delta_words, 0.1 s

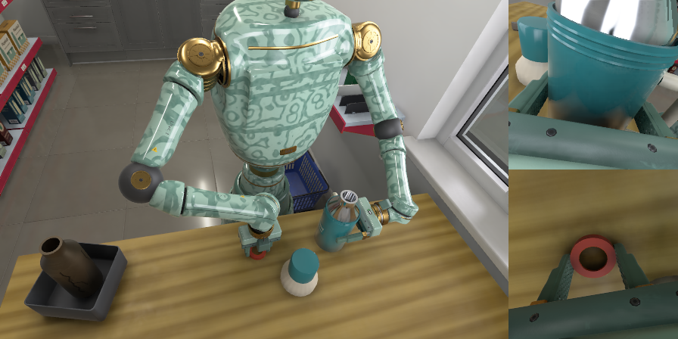R 51 802 415, 0 100 2, 96 0 28, 53. L 274 728 464, -97 18 -19, -19 0 98, 93. Base. Camera 817, 4 73 68, 100 -5 0

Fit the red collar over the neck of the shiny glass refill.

R up 11 tipaway 0 close 10 L right 0 tipaway 0 close 6 B500500500
